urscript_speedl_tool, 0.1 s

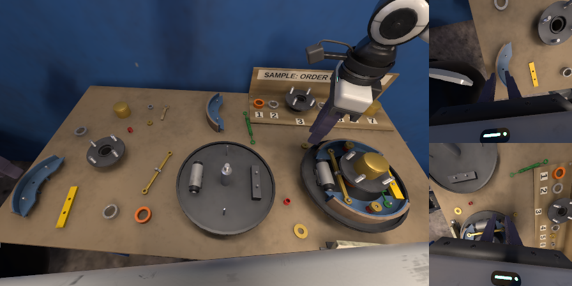R 250 362 287, 0 100 0, 39 0 92, 25. L -514 418 213, 1 100 0, 99 -1 -10, 26. Base. Head -4 54. Camera 507, 0 81 58, 100 0 0

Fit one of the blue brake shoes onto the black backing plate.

speedl(in_tool([0.000, 0.000, 0.000, 0.00, 0.00, 0.00]), a=5) # right
rq_move(206) # right
speedl(in_tool([0.007, -0.012, 0.012, 0.00, 0.00, 0.00]), a=5) # left
rq_move(203) # left
set_base([0.000, 0.000, 0.00])
set_head([0.00, 0.00])
